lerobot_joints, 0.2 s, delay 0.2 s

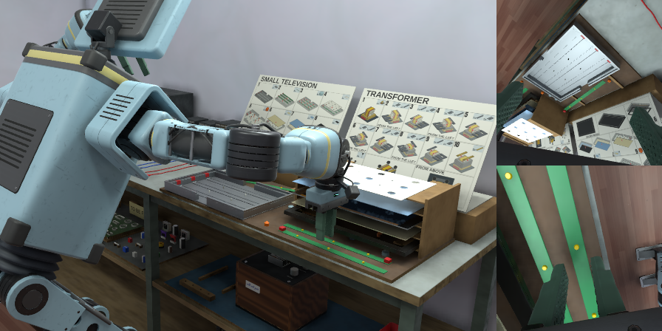R joints 74 95 -53 106 91 -80 -76, 383 -554 847, 0 0 -100, -100 4 0, 25. L joints 145 59 -64 120 126 -93 15, 368 191 1174, 17 -45 -88, 86 50 -9, 110. Torso joints 357. Base. Camera -608 -1220 1353, 70 66 -28, 69 -72 3
{"right_j1.pos": 74.3, "right_j2.pos": 95.4, "right_j3.pos": -52.9, "right_j4.pos": 105.9, "right_j5.pos": 91.3, "right_j6.pos": -80.3, "right_j7.pos": -76.1, "right_grip.pos": 23, "left_j1.pos": 145.0, "left_j2.pos": 58.8, "left_j3.pos": -64.1, "left_j4.pos": 119.6, "left_j5.pos": 126.4, "left_j6.pos": -92.6, "left_j7.pos": 15.5, "left_grip.pos": 100, "t1.pos": 357.5, "forward.pos": 0.0, "left.pos": 0.0, "turn_left.pos": 0.0}

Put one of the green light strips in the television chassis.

{"right_j1.pos": 72.5, "right_j2.pos": 94.7, "right_j3.pos": -54.6, "right_j4.pos": 105.3, "right_j5.pos": 90.2, "right_j6.pos": -76.8, "right_j7.pos": -76.0, "right_grip.pos": 23, "left_j1.pos": 145.0, "left_j2.pos": 58.8, "left_j3.pos": -64.1, "left_j4.pos": 119.6, "left_j5.pos": 126.4, "left_j6.pos": -92.6, "left_j7.pos": 15.5, "left_grip.pos": 100, "t1.pos": 357.5, "forward.pos": 0.0, "left.pos": 0.0, "turn_left.pos": 0.0}
